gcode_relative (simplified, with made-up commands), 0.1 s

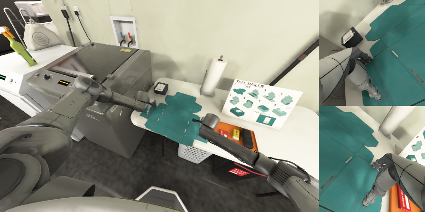R 625 -209 763, -9 3 -100, 96 -27 -9, 104, tips 9 -10 133, 25 113 135, 6 113 135, -11 113 131. L 741 204 763, -8 4 -100, -96 27 9, 104, tips 9 10 133, 25 -113 135, 7 -113 135, -11 -113 131. Base. Head 11 46. Camera 135 16 1466, 68 13 -72, 19 -98 0

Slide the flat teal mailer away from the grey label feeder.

T1 G91 G1 X-8.7 Y4.6 Z-0.4 A-0.2 B-0.3 C0.6 S103.7
T2 G91 G1 X-13.8 Y4.1 Z0.2 A0.0 B-0.1 C0.8 S103.7
